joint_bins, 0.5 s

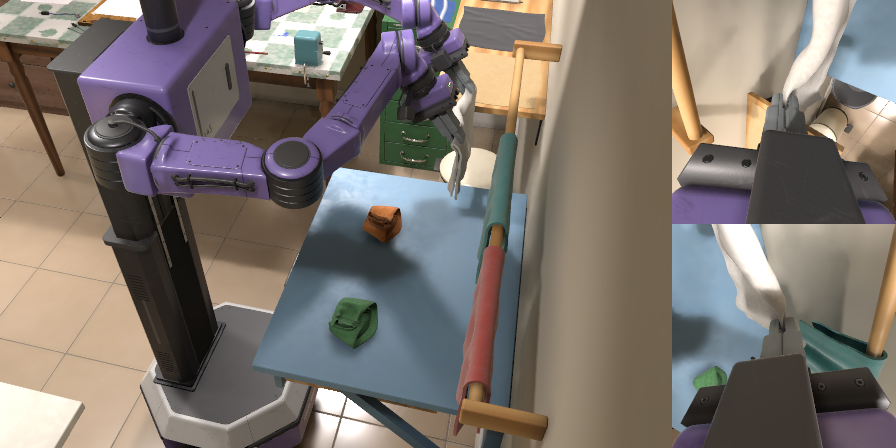R joints 87 1 100 78 -95 -109 19, 587 94 1096, 59 0 -81, 81 0 59, 5. L joints 80 65 108 113 -91 -90 -15, 586 276 1096, 59 0 -81, -81 -1 -59, 5. Torso joints 810. Base. Camera 648 -963 1865, -21 69 -70, 97 26 -3

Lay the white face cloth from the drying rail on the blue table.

110 121 118 101 100 162 105 13 109 114 119 104 100 155 116 12 128 128 128 128
